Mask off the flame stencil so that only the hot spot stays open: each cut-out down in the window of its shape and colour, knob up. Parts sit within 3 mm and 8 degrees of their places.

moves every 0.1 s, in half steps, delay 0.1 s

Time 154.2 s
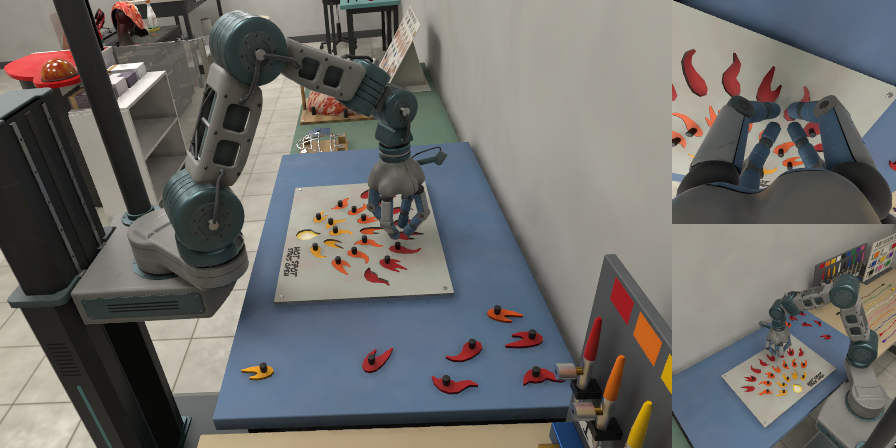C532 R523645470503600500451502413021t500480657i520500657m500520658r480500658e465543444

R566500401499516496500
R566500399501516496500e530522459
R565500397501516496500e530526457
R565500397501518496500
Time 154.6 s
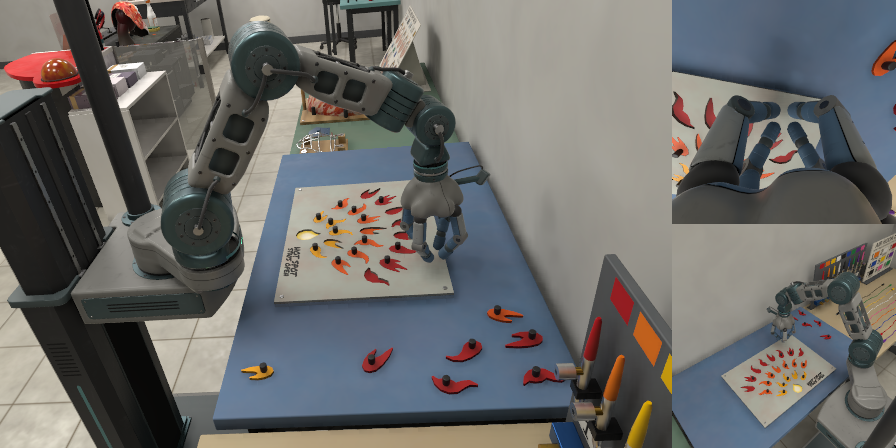C532 R537645449505600500440503420021t500480657i520500657m500520658r480500658e471547436

R565502403501518496500
R562506408499516496500
R555512414499514496500
R541516439499510496500
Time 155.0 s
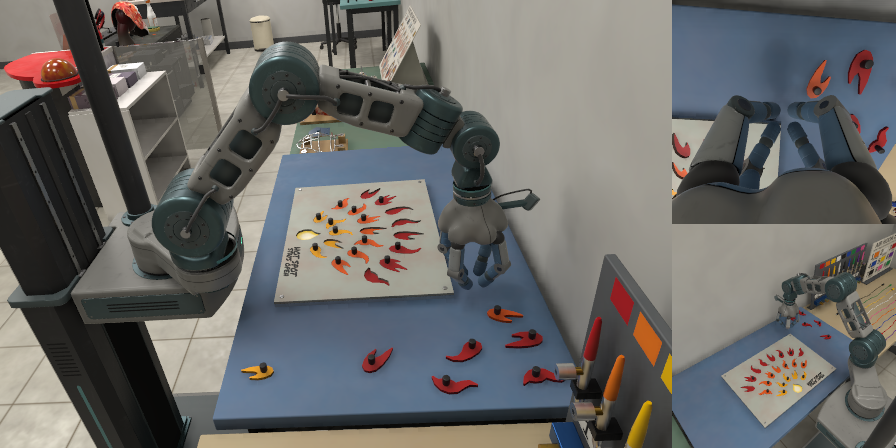C532 R551646427507600500431505428021t500480657i520500657m500520658r480500658e479553428

R523516465499506496500
R511508487
R503504497
R500500500
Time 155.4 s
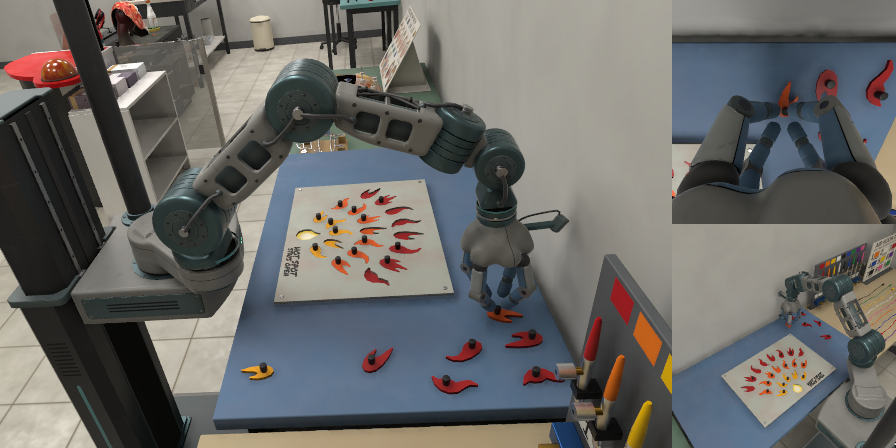C532 R557649418508600500427506432021t500480657i520500657m500520658r480500658e484558424

hold
hold
hold
R498514501
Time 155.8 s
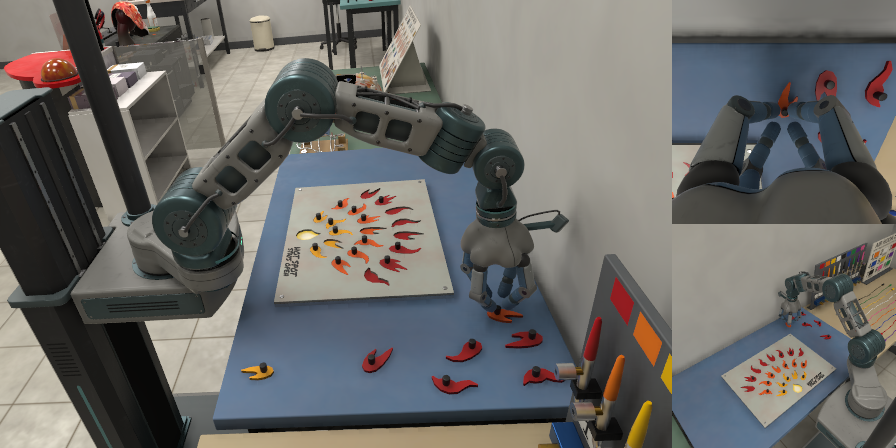C532 R557649418509600499427506431021t500480657i520500657m500520658r480500658e484558424

R498524499
R498524499
R499516498
R500508500
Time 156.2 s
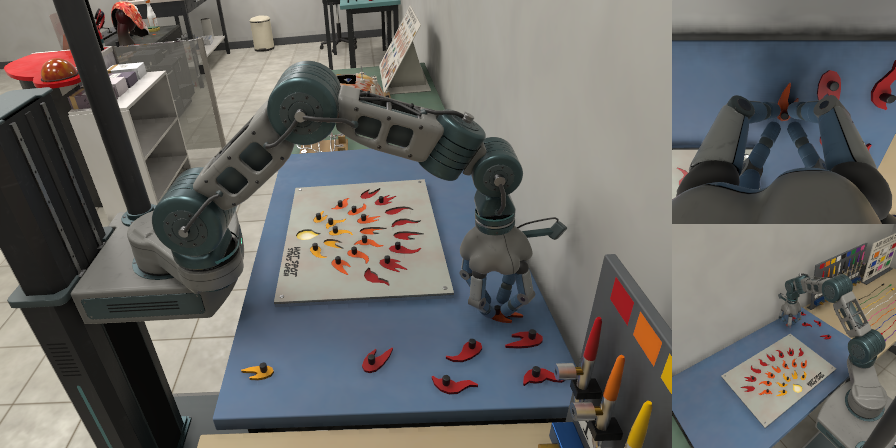C532 R557652417509600499427506431021t500480657i520500657m500520658r480500658e485559424

hold
hold
hold
Rt500505500i496500500m500495500r505500500
hold
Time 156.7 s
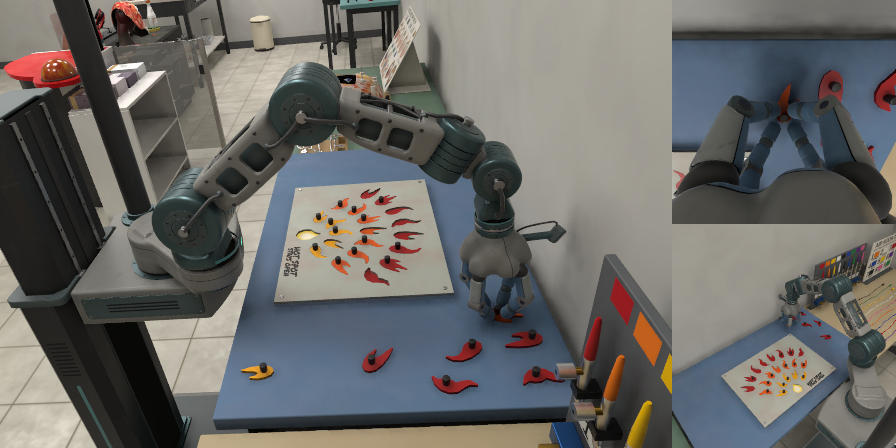C532 R557654417509600499427506431021t500480657i520500657m500520658r480500658e485559424

Rt500505500i495500500m500494500r505500500
Rt500505500i495500500m500494500r505500500
Rt500505500i495500500m500494500r505500500
Rt500503500i495500500m500497500r505500500
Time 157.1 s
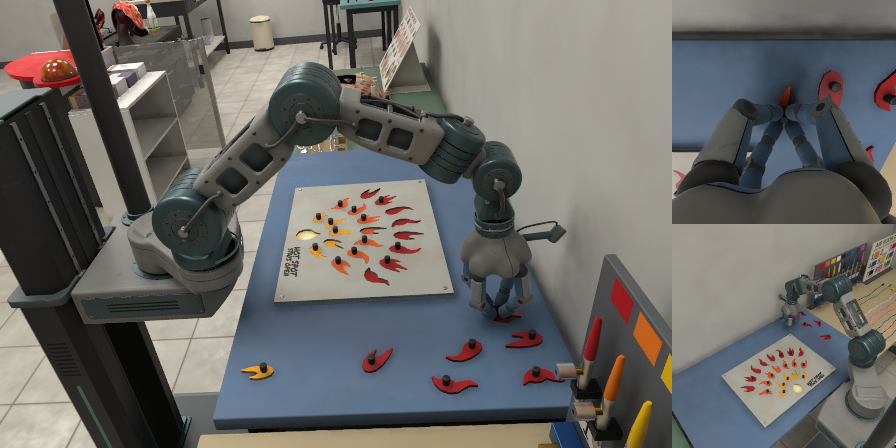C532 R557654417509600499427506431010t500486658i515500657m500515658r485500658e485559424

Rt500502499i499500499m500497498r502500499
Rt500506497i492500496m500491495r508500496
Rt500510494i486500492m500485491r513500492
Rt500512493i482500490m500481489r517500490
Ri483500490
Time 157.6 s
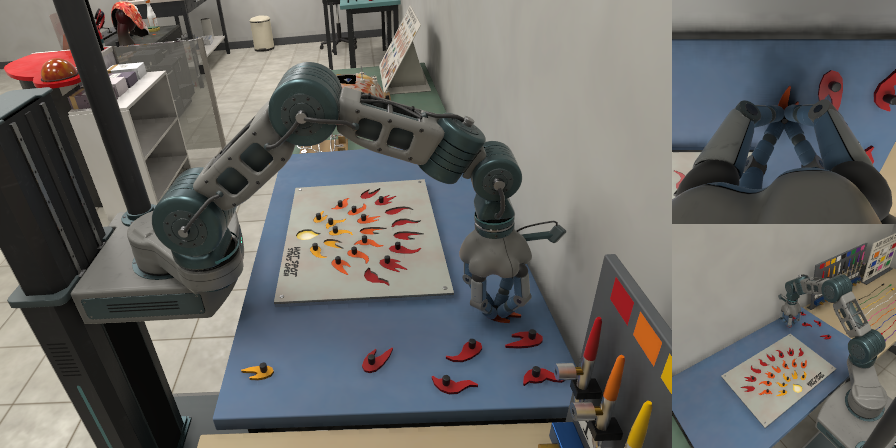C532 R557654417509600499427506431007t500487658i514500658m500513658r487500658e485559424

Rm500482490
Ri484500491
hold
hold
R500484500
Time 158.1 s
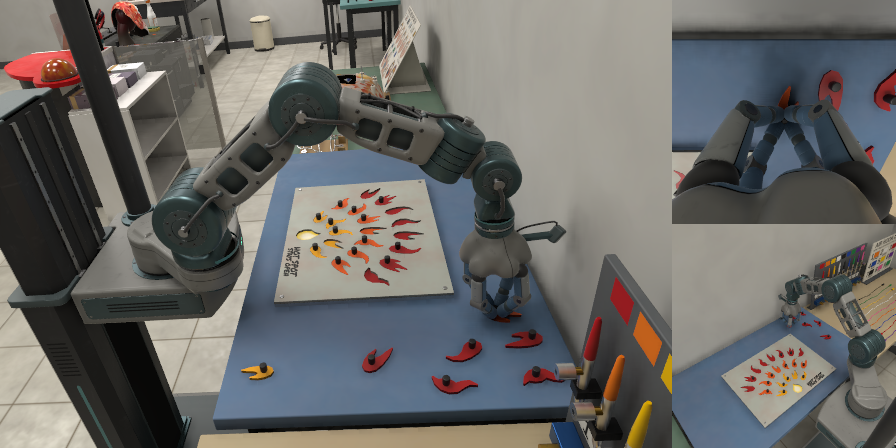C532 R557654417509600499427506431006t500488657i513500657m500513658r488500657e485559424

R497468503
R488458518500498500500
R473458537501496502500
R452474567501492502500e456468520
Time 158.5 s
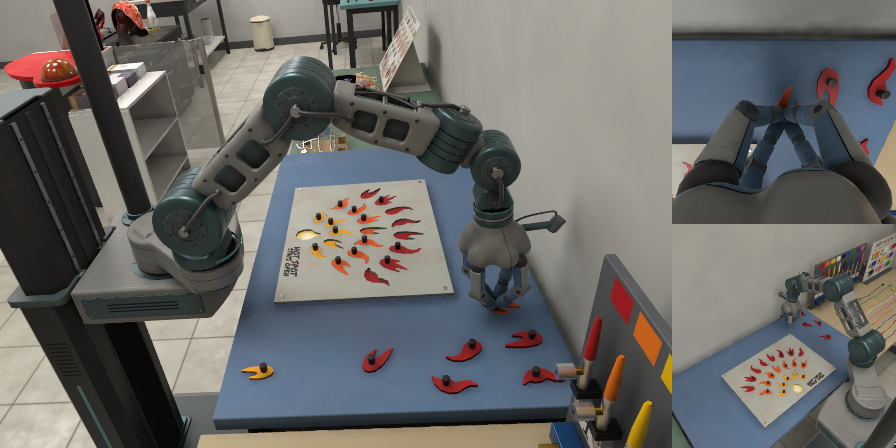C532 R555648419509600499428506431006t500488657i513500657m500513658r488500657e483556425

R436490590500490500500
R427498599500488500500
R426500601501486502500
R426500601501486504500
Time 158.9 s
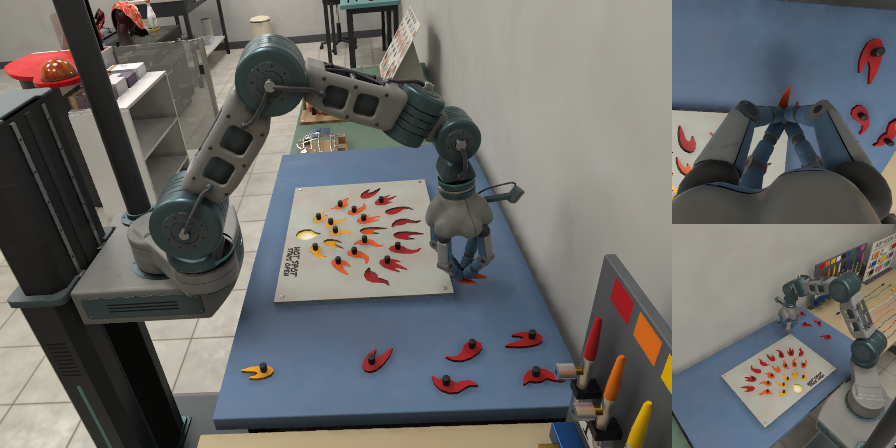C532 R543644436509600500433506426006t500488657i513500657m500513658r488500657e472549431

R428500601501488502500
R429500603499488502500
R428500601499488502500
R426500601501488504500
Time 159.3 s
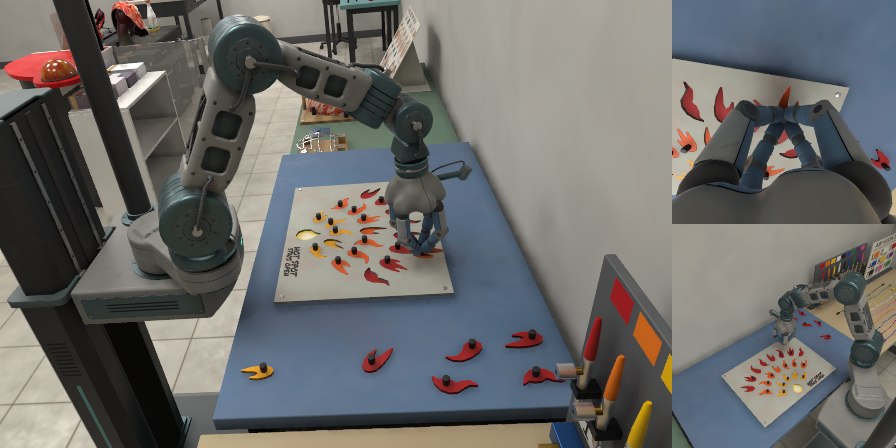C532 R527645458508600500440505420006t500488657i513500657m500513658r488500657e463543438

R427500599501488504500
R432500593501488502500
R438502585501490502500
R455506562501492502500
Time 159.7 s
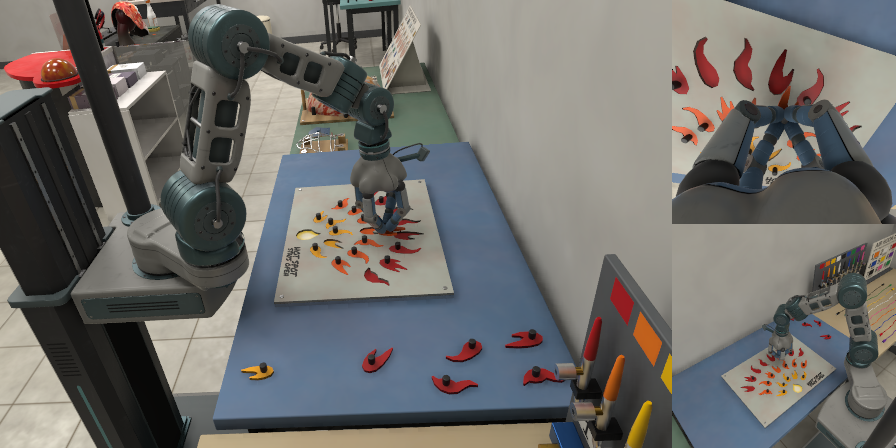C532 R512645479507600501447504415006t500488657i513500657m500513658r488500657e457540445

R475512536
R490510515
hold
hold
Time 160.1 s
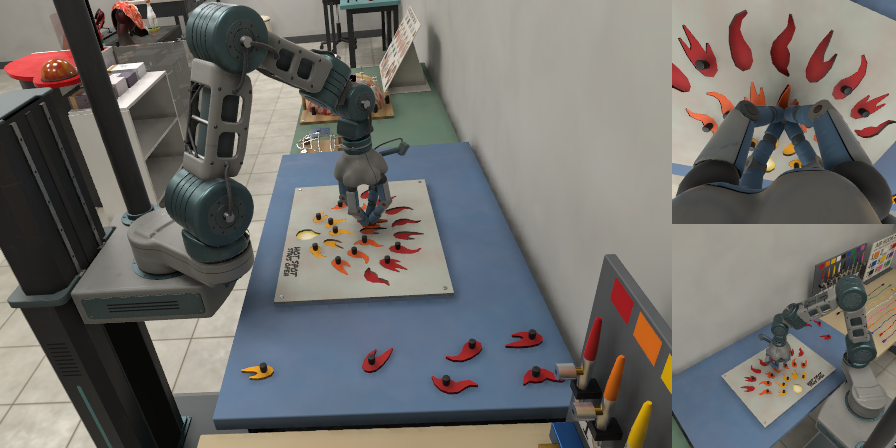C532 R505646489507600501450504413006t500488657i513500657m500513658r488500657e456540449

hold
R498510499
R498520499
R498520499e504510501
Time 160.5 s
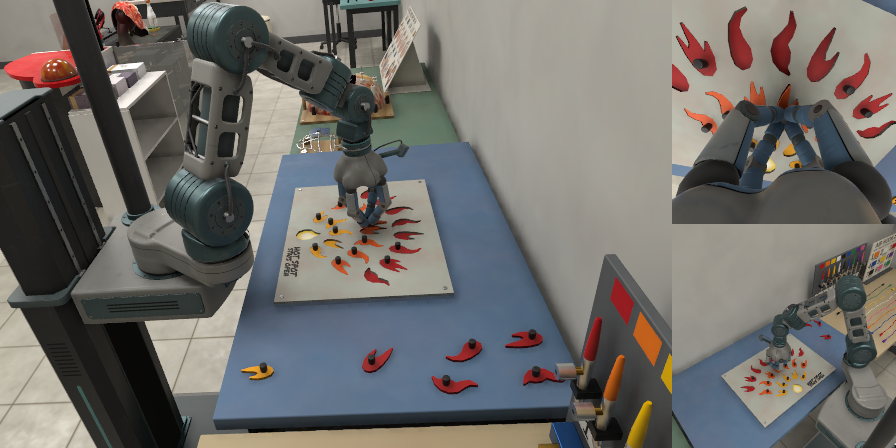C532 R505648488506600501450504413006t500488657i513500657m500513658r488500657e456540449

R500514500
R499512498
R500510500
hold
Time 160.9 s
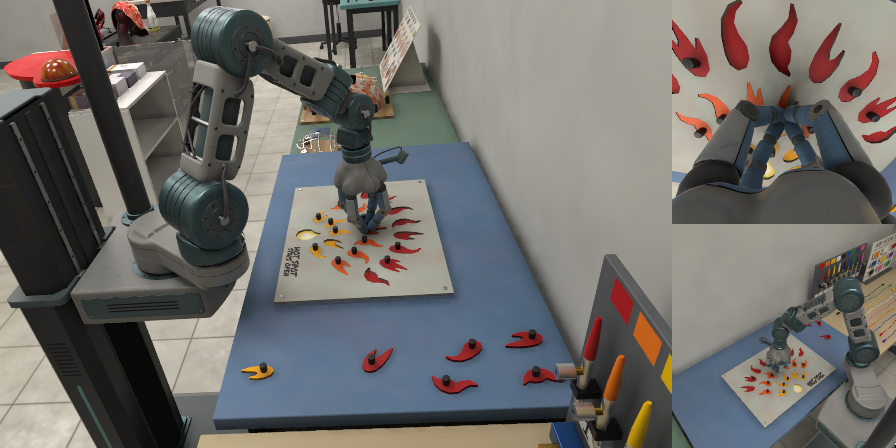C532 R505651488506600501450504413006t500488657i513500657m500513658r488500657e458542450

R500500500
hold
hold
Rt500505498i492500496m500491496r508500496
Rt500501500i499500500m500501500r499500500
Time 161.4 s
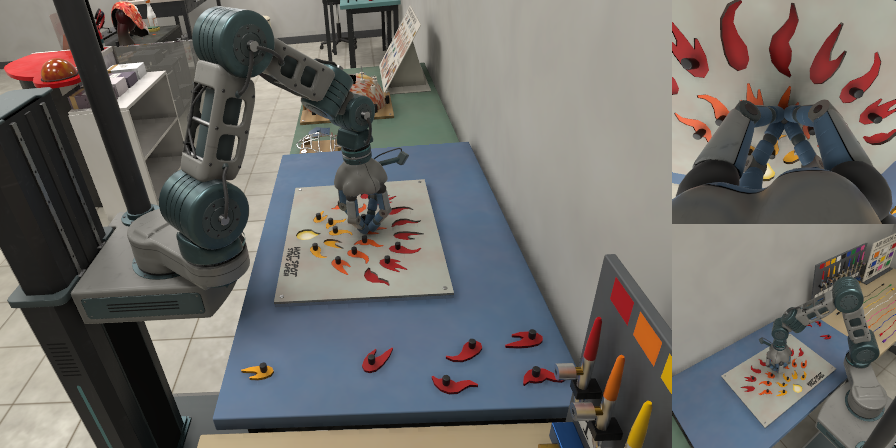C532 R505652488506600501450504413006t500488657i513500657m500513658r488500657e458542450

Rt500498500i502500500m500502500r498500500
Rt500496500i504500500m500504500r496500500
Rt500491499i509500499m500508499r491500499
Rt500491500i509500500r492500500
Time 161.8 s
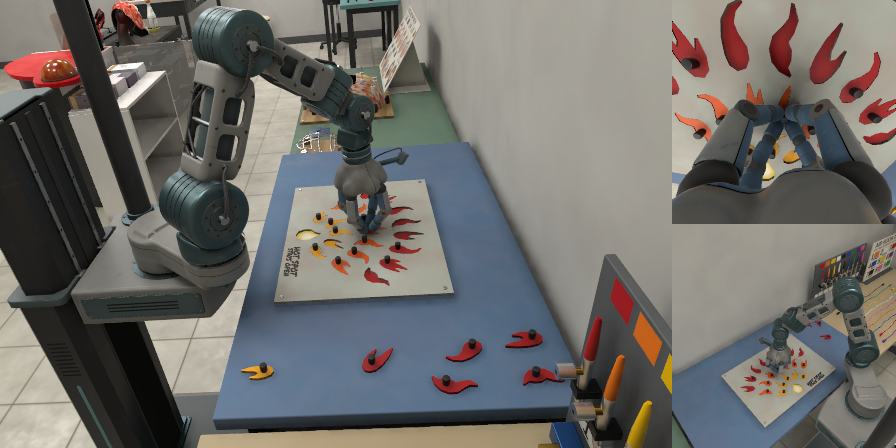C532 R505651488506600501450504413011t500486658i515500658m500515658r486500658e458542450

Rt500494500i505500500
Rt500498500m500502500
R500490500
R500474500
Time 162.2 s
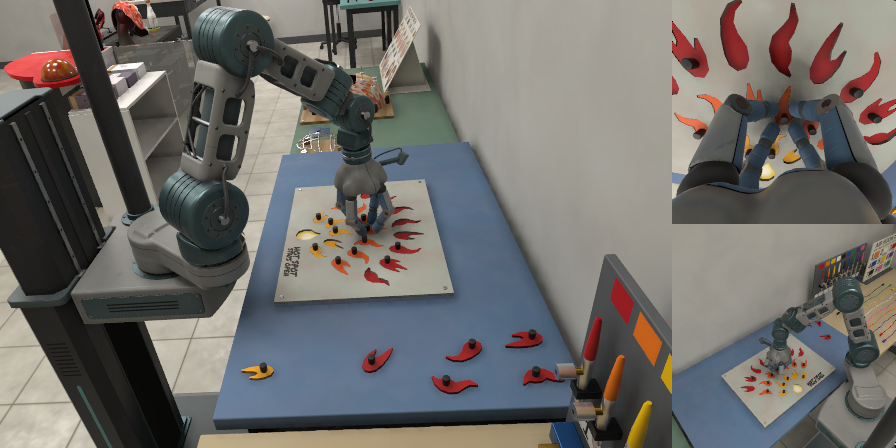C532 R505652488506600501450504413026t500477657i523500657m500522657r478500658e458542450

R499468488500496500500
R499474465498494501500
R497486430498488501500
R496494395499482502500
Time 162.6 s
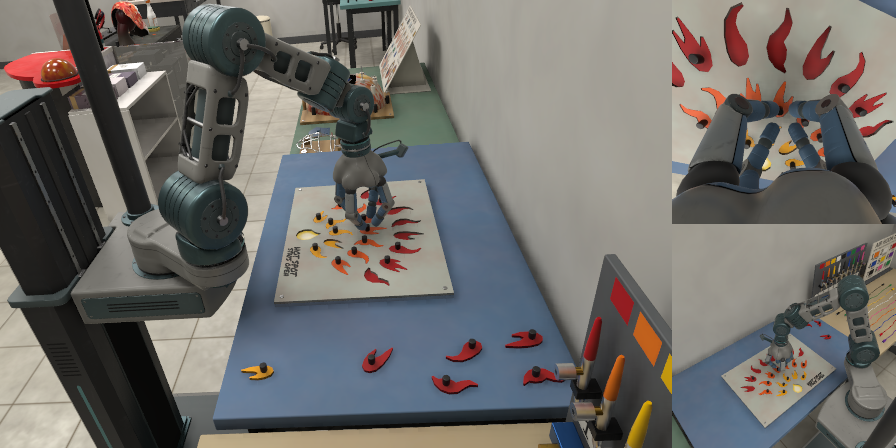C532 R505646483506600501454504412025t500478657i522500657m500522657r478500658e453539444

R496498372499478504500
R496500364499476502500
R497500366499476502500
R495500367499478502500
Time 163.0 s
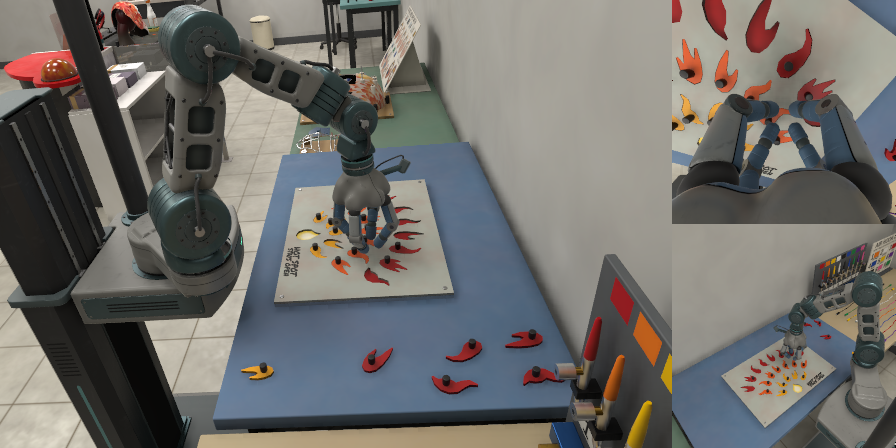C532 R504645460505600501467503406025t500478657i522500657m500522657r478500658e448538434

R495500367497478503500
R497500366497476503500
R497500368499476502500
R497500366499476502500
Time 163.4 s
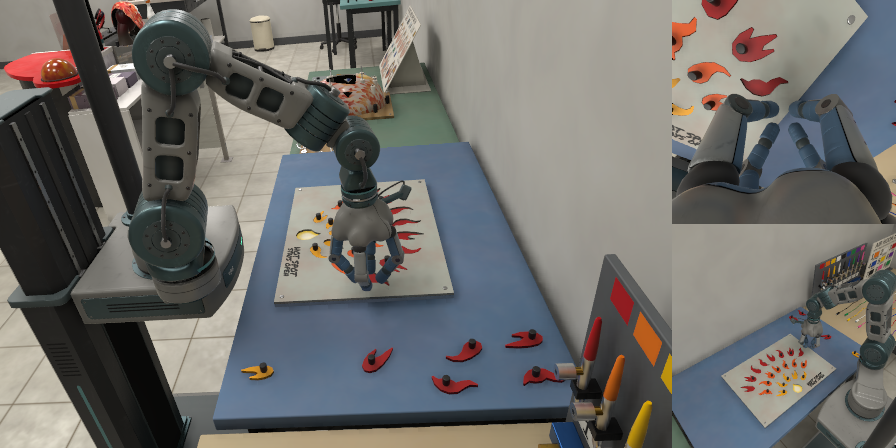C532 R503645431503600501484501401025t500478657i522500657m500522657r478500658e443538424

R496504371499476502500e499514452
R496510381499478502500
R496516404499484502500
R499518436498490501500
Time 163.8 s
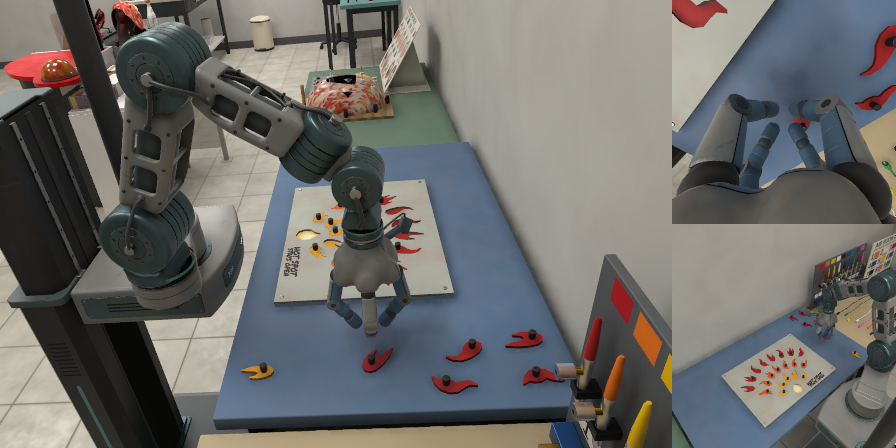C532 R502646403501600501501501400025t500478657i522500657m500522657r478500658e443540414

R501512466498494501500
R499504488
hold
R501500502
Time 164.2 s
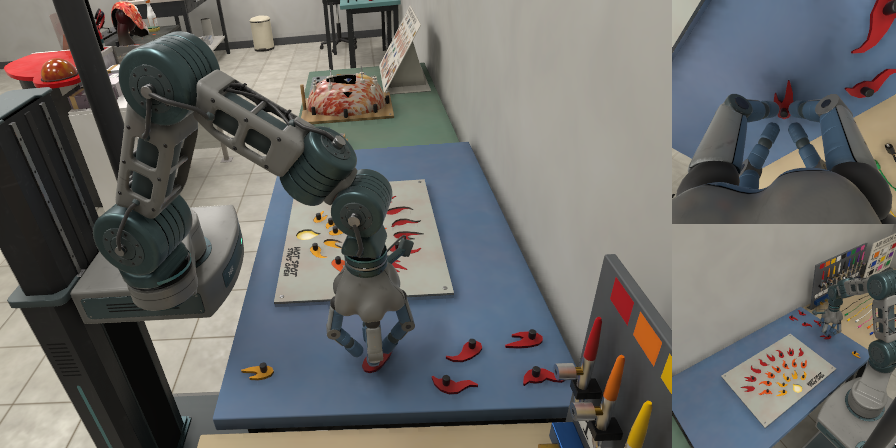C532 R501649394500600501506501400025t500478657i522500657m500522657r478500658e445542410

hold
R500508500t500504500i495500500m500495500r505500500
R498522499
R498526499t500504500m500495500r505500500
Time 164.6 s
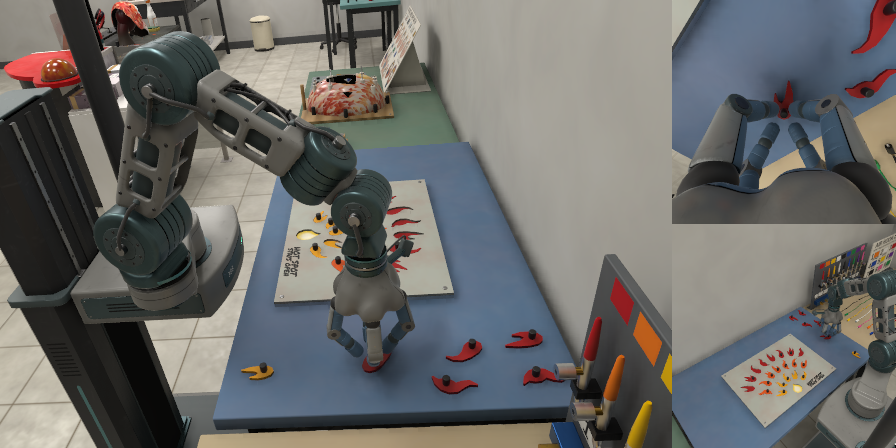C532 R501650394500600500506500400022t500479657i521500657m500520657r479500658e446543410

R499518498t500504500i495500500m500495500r505500500
R500510500t500504500i495500500m500495500r505500500
Rt500504500i495500500m500495500r505500500
R500500500t500504500i495500500m500495500r506500500
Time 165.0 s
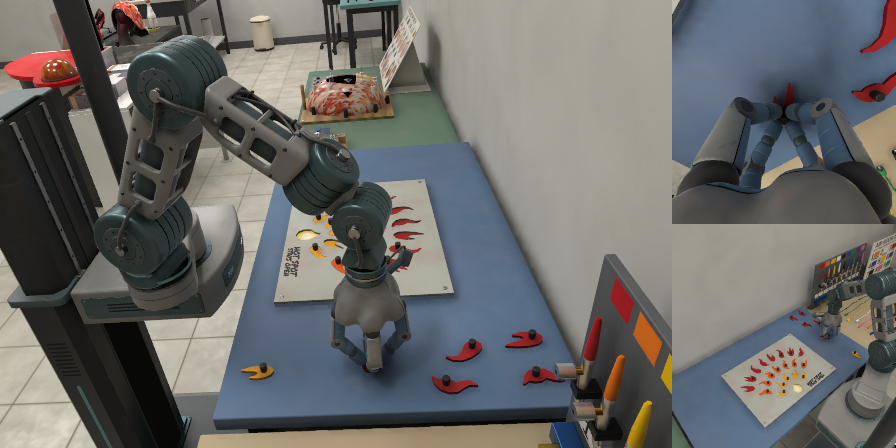C532 R501654394500600500506500400013t500484657i516500657m500515658r484500658e447544410

Rt500505500i499500500m500499500r501500500
Rt500502499i496500498m500495498r505500498
Rt500506496i489500493m500489493r511500493
Rt500509494i483500490m500483490r518500490
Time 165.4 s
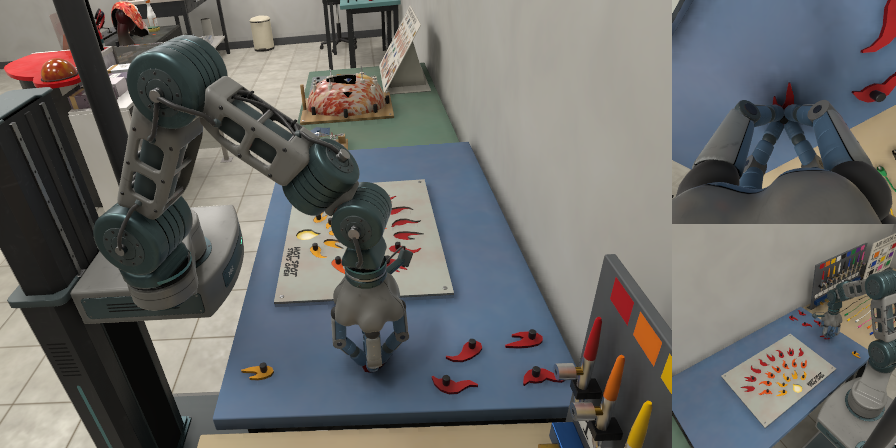C532 R501654394500600500506500400008t500486658i514500658m500514658r486500659e447543410

Rt500510494i483500490m500483490r518500489
Rt500509495i484500491r517500490
hold
hold
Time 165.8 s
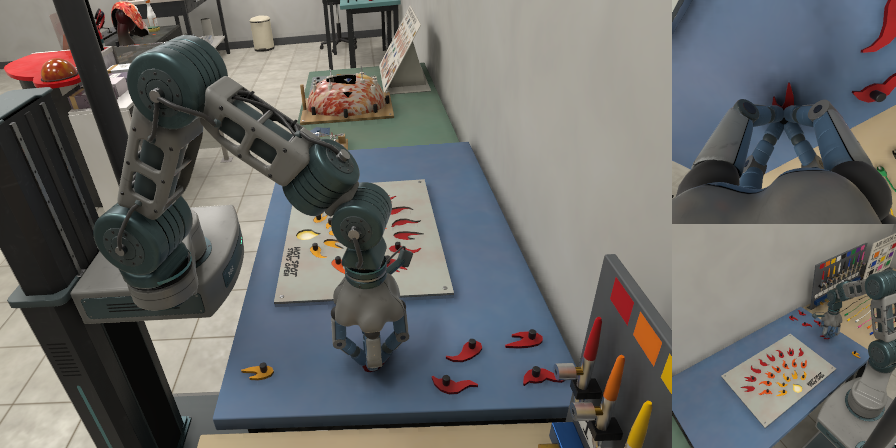C532 R501654394500600500506500400006t500487656i513500657m500512657r488500657e447544410

R500484500
R499468504
R500460523
R503460547
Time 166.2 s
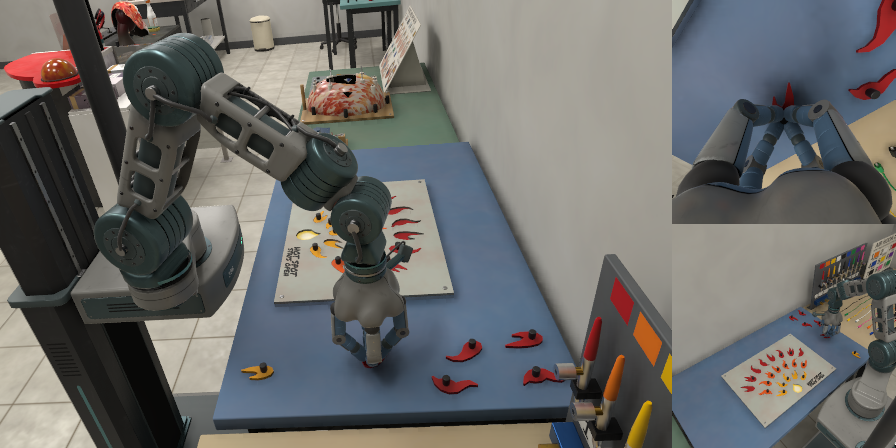C532 R501649395500600500506500400006t500487656i513500657m500512657r488500657e444542411

R505474586
R505492617
R507500631
R505500631
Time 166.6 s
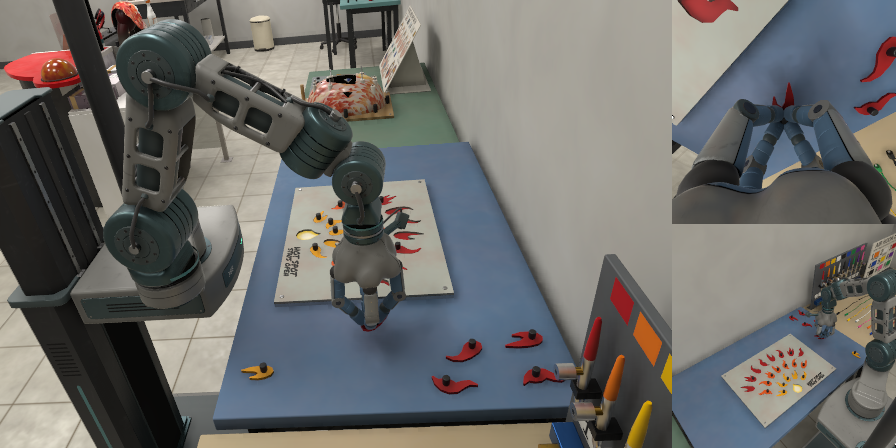C532 R502645411500600500506500400006t500487656i513500657m500512657r488500657e443539417

R504500629e511500539
R505500631
R505500631
R507500631
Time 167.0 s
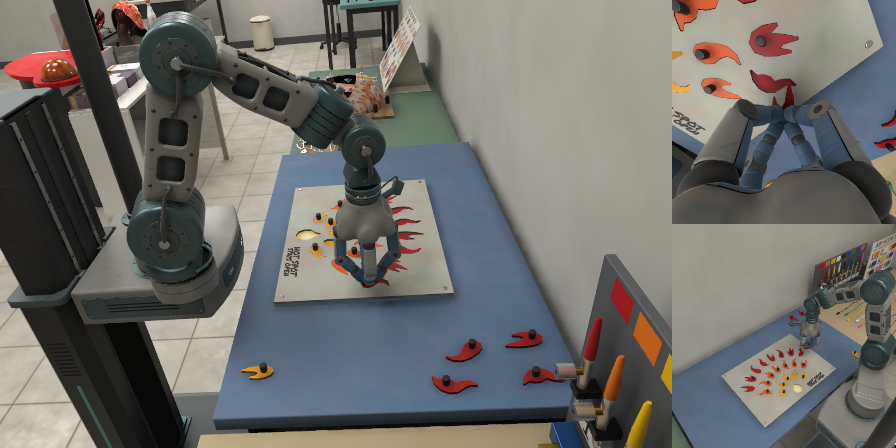C532 R503645439500600500506500400006t500487656i513500657m500512657r488500657e445539427

R507500631
R505500631
R505500631
R507500631
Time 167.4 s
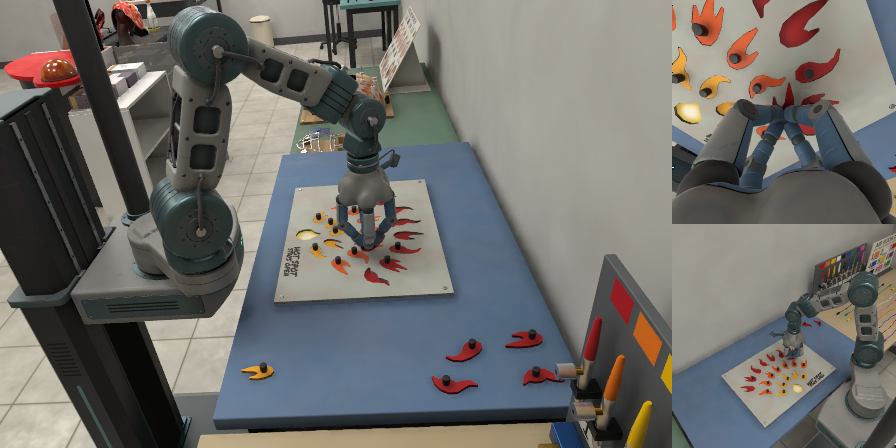C532 R504645468500600500506500400006t500487656i513500657m500512657r488500657e452539438

R506500629
R504500629e534520572
R505500631e533524576
R506500629e532524580
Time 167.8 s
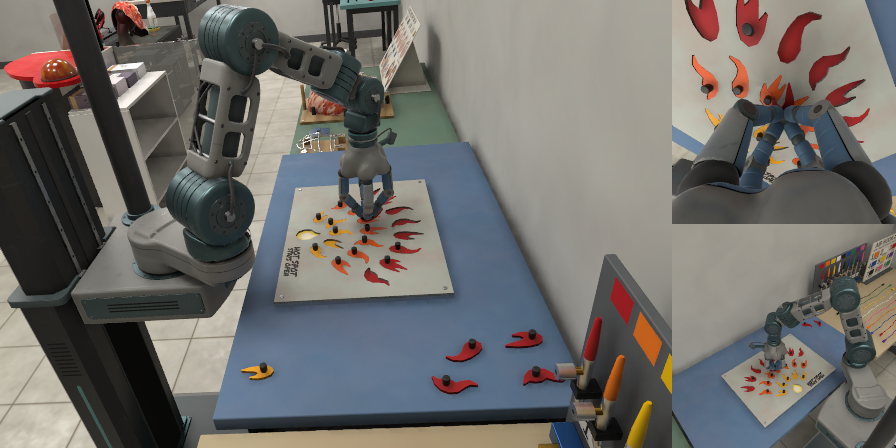C532 R506645496499600500506500400006t500487656i513500657m500512657r488500657e461542454

R507500623
R505500609
R503506578
R503512547
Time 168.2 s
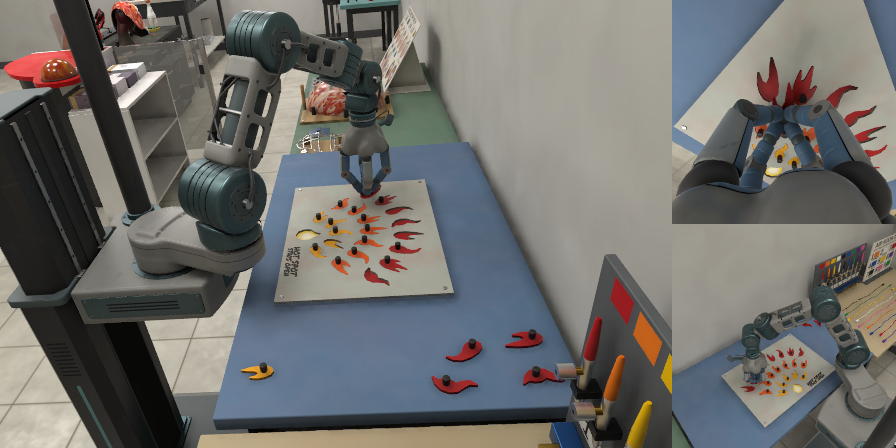C532 R507645522499600500506500400006t500487656i513500657m500512657r488500657e467547471

R501508520
hold
hold
R499500498
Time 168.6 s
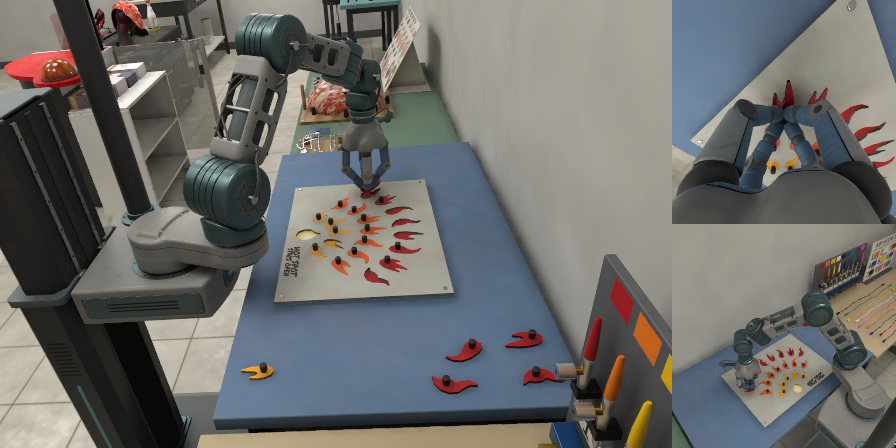C532 R507647529499600500506500400006t500487656i513500657m500512657r488500657e469549477

R499502498
R498512499
R497520497499502498500
R499520498
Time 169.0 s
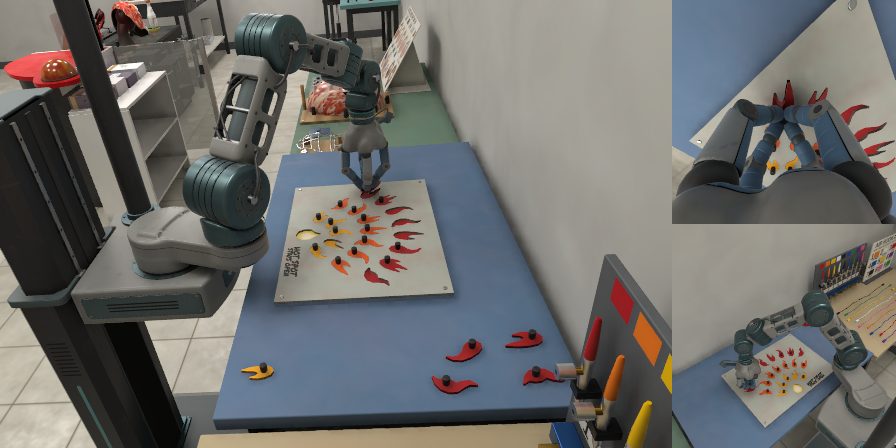C532 R507648528500600500506501400006t500487656i513500657m500512657r488500657e469549476

R500514500500500500500
R500512500
R500510500
hold
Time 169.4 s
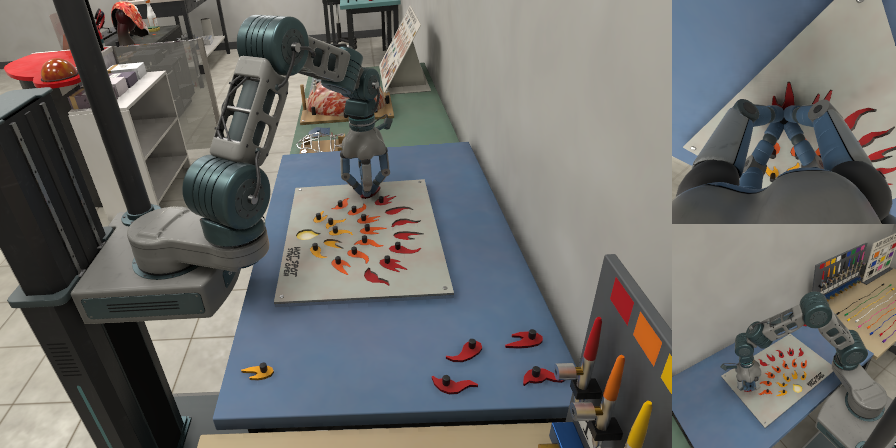C532 R507651528500600500505500400006t500487656i513500657m500512657r488500657e469550478

hold
hold
Rt500504498i492500496m500492496r509500496
Rt500499500i501500500m500499500r501500500
Rt500498500i502500500m500502500r498500500
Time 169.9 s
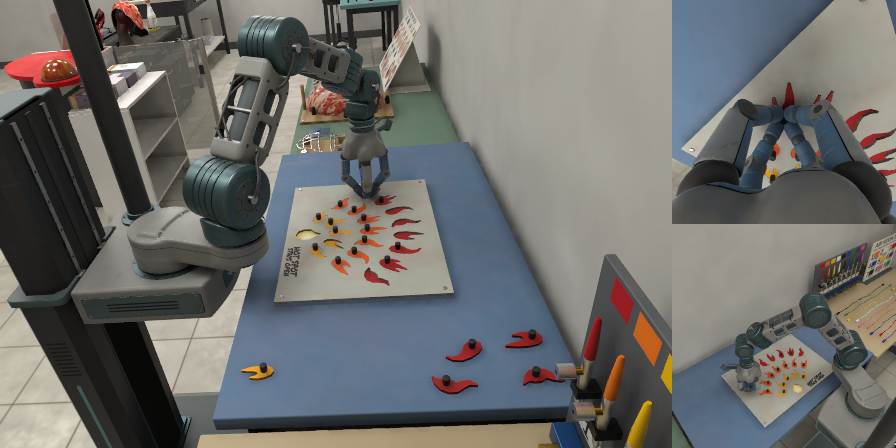C532 R507652528500600500505500400007t500487657i513500657m500512657r487500658e469551478

Rt500496500i504500500m500504500r496500500
Rt500493500i507500500m500509499r491500499
Rt500493501i507500500m500509500r491500500
Rt500496501m500506500r494500500
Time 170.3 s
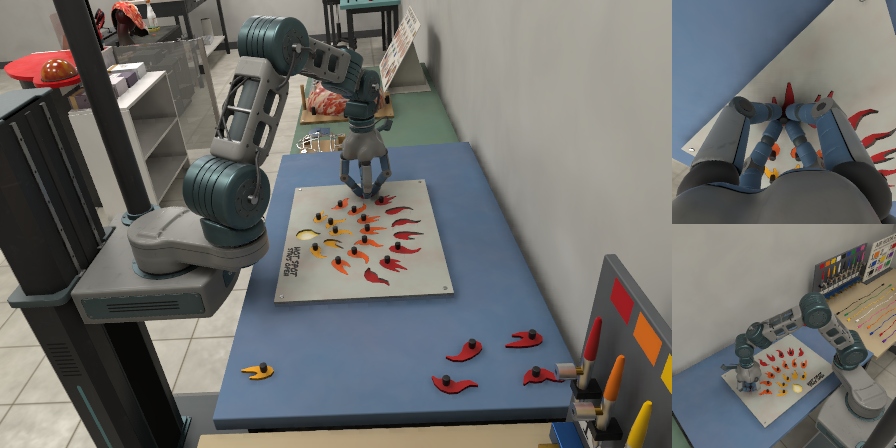C532 R507652528500600500505500400021t500480657i519500657m500520657r480500657e469551478

hold
R499492498
R499474498
R503466489500492500500
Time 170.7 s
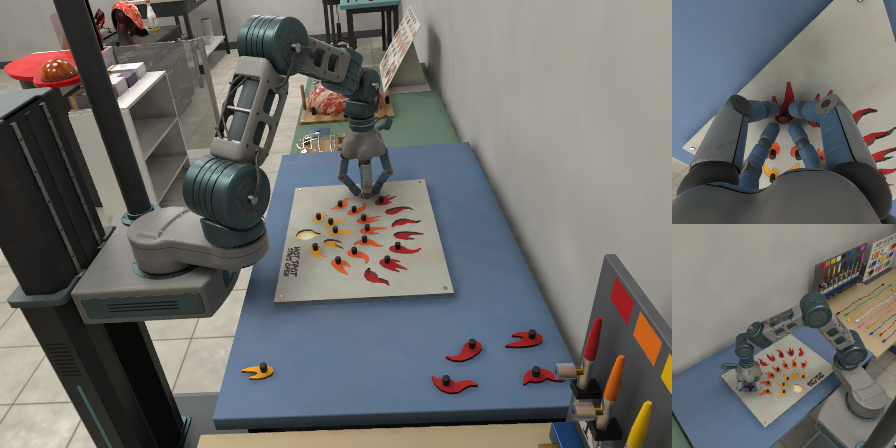C532 R507651528500600500505500400025t500478658i522500657m500522657r478500658e469550477

R510472468500480500500
R519484435500460500500
R527492401500436500500
R533496379500422500500
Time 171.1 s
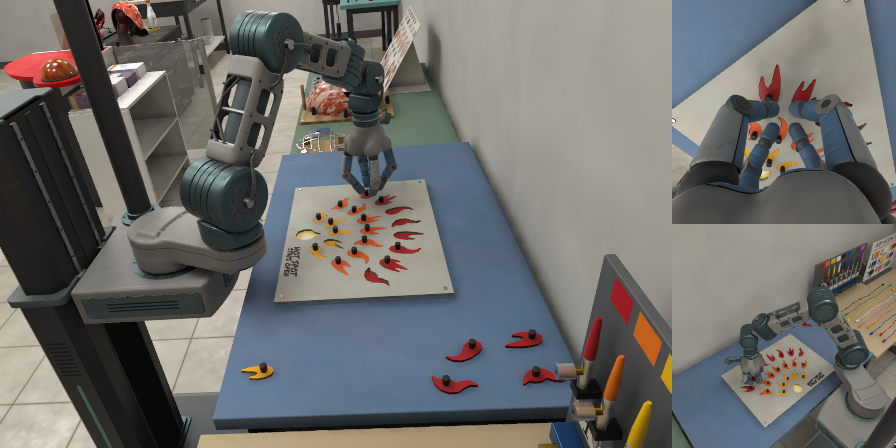C532 R510645515500600500534500406025t500478658i522500657m500522657r478500658e467546467

R536500374500418500500
R534500375498418501500
R534500375498416501500
R534500375500416500500e497504435
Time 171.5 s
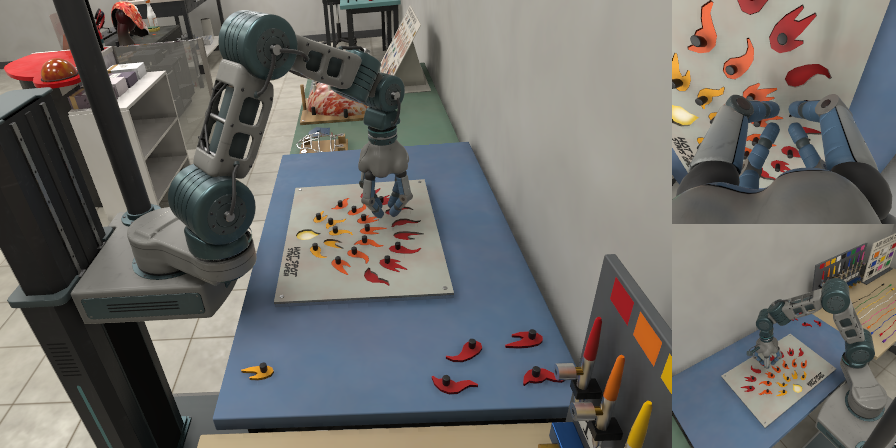C532 R517645491500600500577500437025t500478658i522500657m500522657r478500658e466545456

R536500374500418500500e497506437
R534500375498418501500e499506442
R535500376498416501500
R537500376500416500500
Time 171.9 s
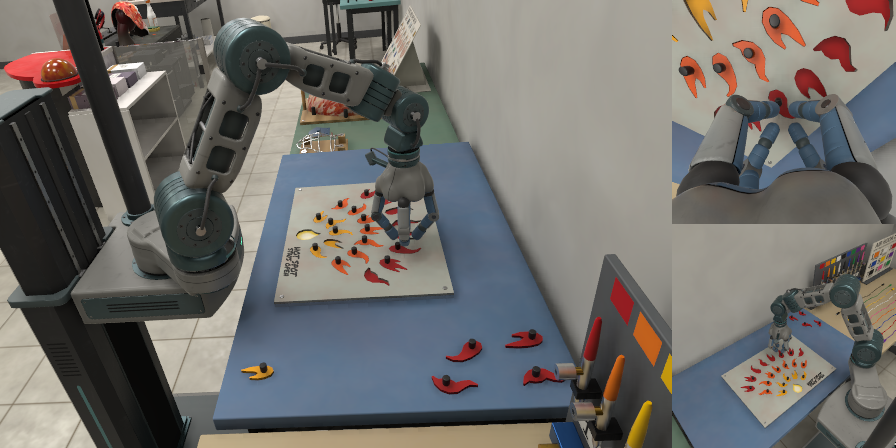C532 R524645464500600500600500493025t500478658i522500657m500522657r478500658e465545442

R536500374500418500500
R534500375499418498500
R535500376499416498500
R537500376498416499500
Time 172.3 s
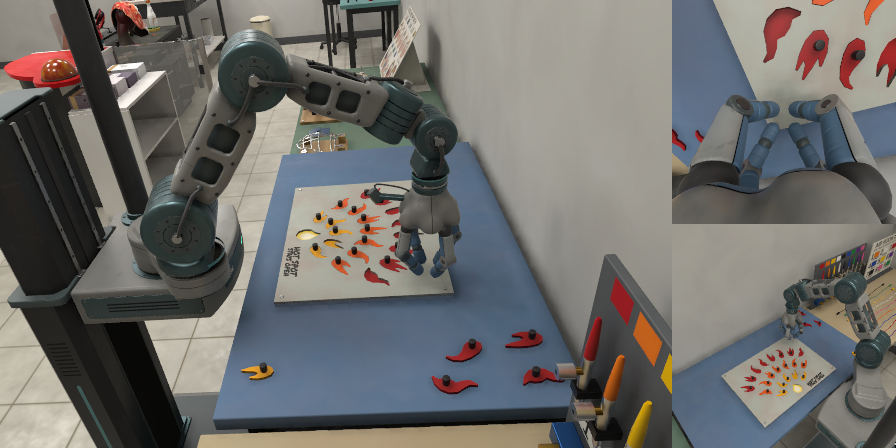C532 R533645434500600501581499559025t500478658i522500657m500522657r478500658e468549427

R537500376498418499500
R535504378500420500500
R533510385500424500500
R527516408498440499500e520538459
